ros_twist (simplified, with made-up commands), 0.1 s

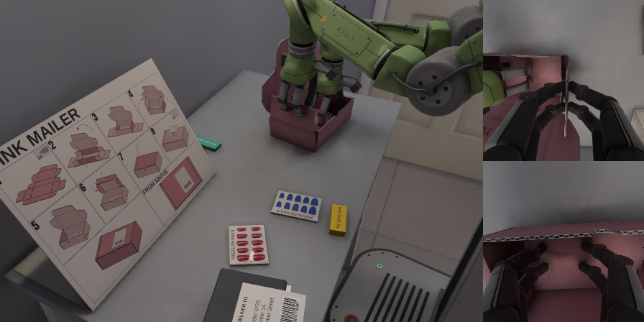R 398 -59 18, 1 0 -100, 7 100 0, 51, tips 18 -32 147, 18 35 147, -18 33 147, -18 -33 147. L 408 97 124, 5 -15 -99, 5 99 -14, 0, tips 19 13 146, 18 -1 145, -18 -1 144, -18 13 145. Base. Camera 33 893 612, 45 -66 -60, -83 -56 0

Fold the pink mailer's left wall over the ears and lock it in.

right_twist: {linear: {x: 0.000, y: 0.000, z: 0.000}, angular: {x: 0.00, y: 0.00, z: 0.00}}
right_gripper: {position: 0.061}
right_thumb: {thumb_x: 0.000, thumb_y: 0.000, thumb_z: 0.000}
right_index: {index_x: 0.000, index_y: 0.000, index_z: 0.000}
right_middle: {middle_x: 0.000, middle_y: 0.000, middle_z: 0.000}
right_ring: {ring_x: 0.000, ring_y: 0.000, ring_z: 0.000}
left_twist: {linear: {x: 0.000, y: 0.000, z: 0.000}, angular: {x: 0.00, y: 0.00, z: 0.00}}
left_gripper: {position: 0.000}
left_thumb: {thumb_x: 0.000, thumb_y: 0.050, thumb_z: 0.020}
left_index: {index_x: 0.000, index_y: -0.080, index_z: 0.040}
left_middle: {middle_x: 0.000, middle_y: -0.060, middle_z: 0.030}
left_ring: {ring_x: 0.000, ring_y: 0.070, ring_z: 0.020}
cmd_vel: {linear: {x: 0.000, y: 0.000}, angular: {z: 0.00}}
